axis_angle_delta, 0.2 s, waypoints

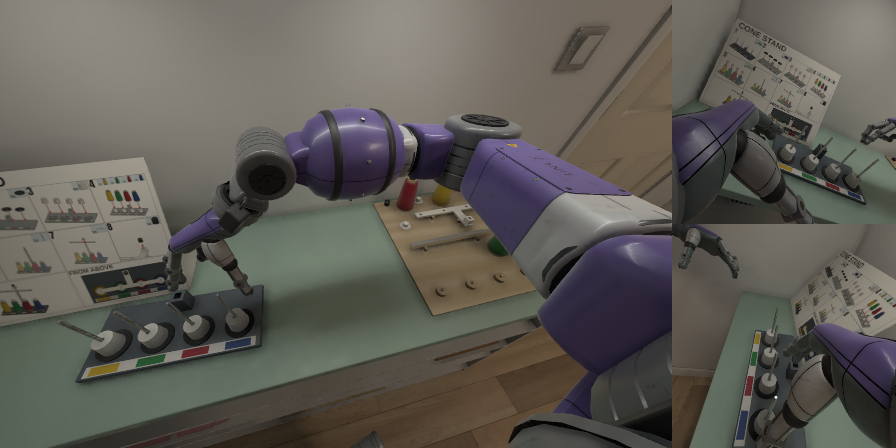R 419 49 166, -26 19 -95, 59 81 0, 96, tips 15 -12 123, 24 106 124, 6 106 125, -10 40 66. L 337 394 176, 6 -86 -50, -100 -7 0, 96, tips 15 12 123, 21 -106 124, 4 -106 125, -13 -107 122. Base. Head -29 46. Camera 165 -39 490, 61 -34 -72, -48 -87 0

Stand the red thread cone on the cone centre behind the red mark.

right position: 0.2 -0.9 0.7; rotation: 0.00 0.00 -1.00 0.5; gripper: 8.7; thumb: 0.0 0.8 0.1; index: 0.0 -1.2 0.1; middle: 0.0 -1.1 0.0; ring: 0.0 0.0 0.0
left position: 0.0 0.0 0.0
base: 0.0 0.0 0.0
head: 0.1 0.0
